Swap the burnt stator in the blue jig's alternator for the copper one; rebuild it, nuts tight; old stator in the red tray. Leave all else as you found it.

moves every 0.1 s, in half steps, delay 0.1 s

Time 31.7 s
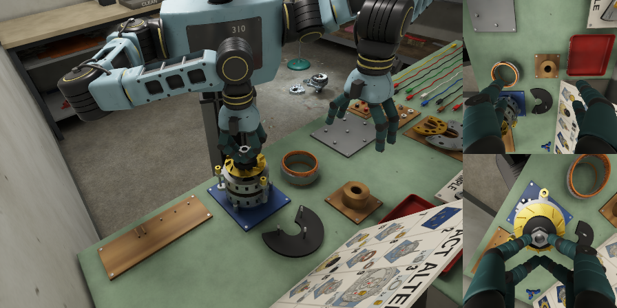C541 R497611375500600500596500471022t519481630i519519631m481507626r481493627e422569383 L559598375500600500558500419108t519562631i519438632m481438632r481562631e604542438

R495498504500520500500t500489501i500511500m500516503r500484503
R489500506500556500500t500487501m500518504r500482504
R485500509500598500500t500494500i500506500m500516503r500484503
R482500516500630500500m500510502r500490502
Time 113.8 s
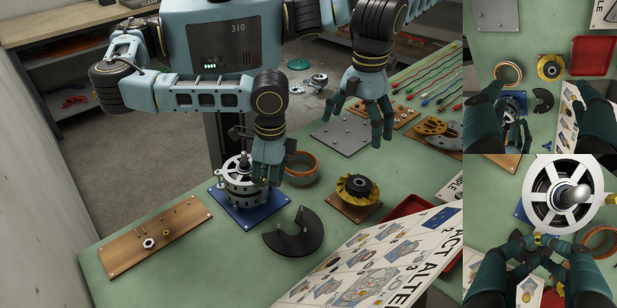C541 R512623365500600500520500598006t519486629i519508628m481505627r481496627e437567383 L558598377500600500559500419110t519563631i519437631m481437631r481563632e606546437

R498496524499350498500
R497496520500376500500
R500496513500420500500
R502496506
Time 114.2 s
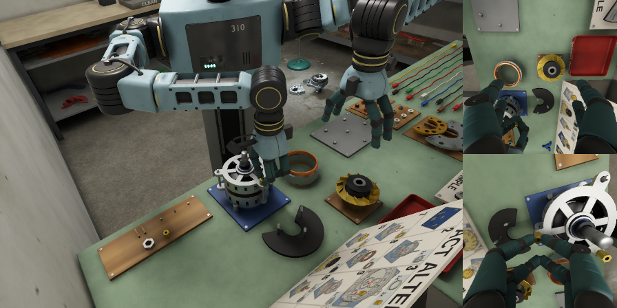C541 R511623369500600500448500586006t519486629i519508629m481505627r481496627e436567382 L558598377500600500559500419110t519563631i519437631m481437631r481563632e606546437

Rt500533478i500457457
hold
hold
R501500502500500500500
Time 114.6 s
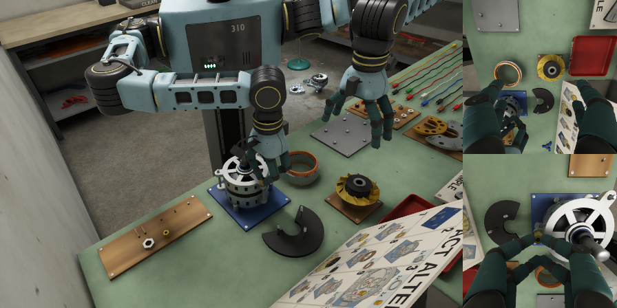C541 R511623369500600500440500580006t519486629i519508629m481505627r481496627e436567382 L558598377500600500559500419110t519563631i519437631m481437631r481563632e606546437

hold
hold
hold
hold
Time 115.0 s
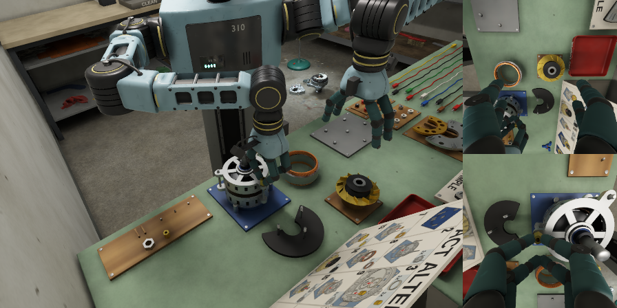C541 R511623369500600501441499581006t519486629i519508629m481505627r481496627e436567382 L558598377500600500559500419110t519563631i519437631m481437631r481563632e606546437

R500500503500500500500
Rm500462461r500538460
Ri500457456m500462460
Rr500537460
R501498502t500524487i500467475m500473477r500527477
R503498500499500498500t500506498i500491496m500496496r500505496
R504496499499502498500t500499500i500501500m500506500r500494500
R504496499499506498500t500496500i500503500m500508501r500492501
